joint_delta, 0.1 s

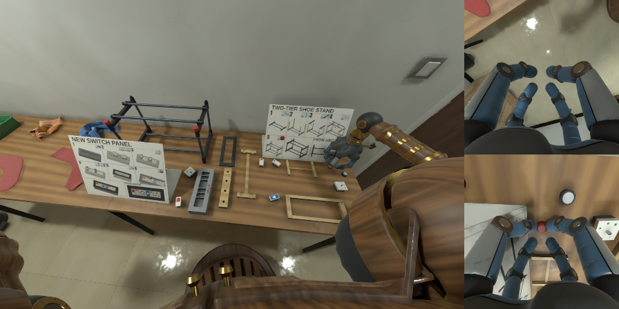R joints 100 76 -97 106 75 -87 -112, 458 -663 843, -1 0 -100, -48 88 0, 30, tips 0 -26 179, 25 0 179, 0 24 178, -25 0 178. L joints 38 101 86 50 -95 -100 1, 455 949 1150, 0 0 -100, 0 -100 0, 30, tips 0 25 179, 25 0 179, 0 -25 179, -25 0 179. Torso joints 293. Base. Head -13 51. Camera 109 -17 1531, 61 -14 -78, -23 -97 0

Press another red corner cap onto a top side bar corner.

R503488489496484512497500i500500500m500500500r500500500 L500500500500500500500499t500499499i500500500m500500500r500500500 B500500500 E500500
